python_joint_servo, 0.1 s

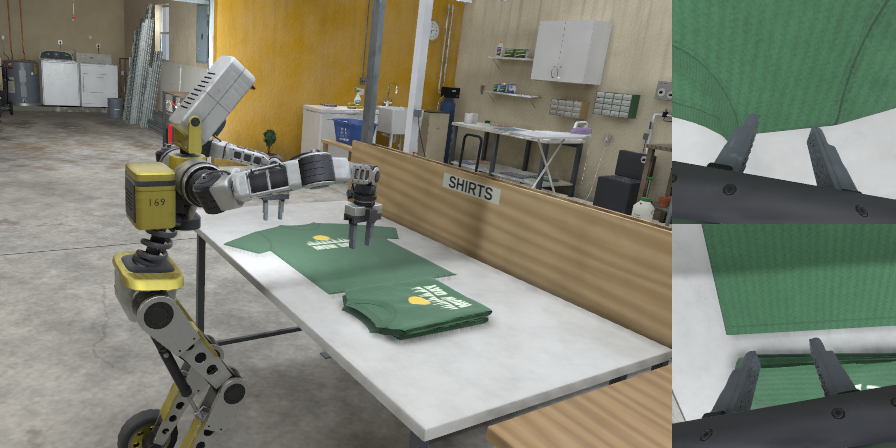R joints 120 48 -125 90 -69 79 -66, 483 -286 943, 0 0 -100, 98 18 0, 52. L joints 97 58 -106 91 -86 80 -57, 473 330 858, 0 0 -100, -100 -2 0, 51. Torso joints 348. Base. Camera -441 -1682 1465, 49 83 -27, 87 -49 8
right.servo_j([2.103, 0.832, -2.182, 1.574, -1.211, 1.382, -1.153])
right.gripper.move(0.052)
left.servo_j([1.690, 1.016, -1.848, 1.594, -1.509, 1.394, -0.990])
left.gripper.move(0.051)
torso.move(0.348)
base.move(0.000, 0.000, 0.000)

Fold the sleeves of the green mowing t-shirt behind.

right.servo_j([2.010, 0.852, -2.167, 1.587, -1.277, 1.320, -1.076])
right.gripper.move(0.051)
left.servo_j([1.679, 1.015, -1.853, 1.591, -1.513, 1.381, -0.991])
left.gripper.move(0.050)
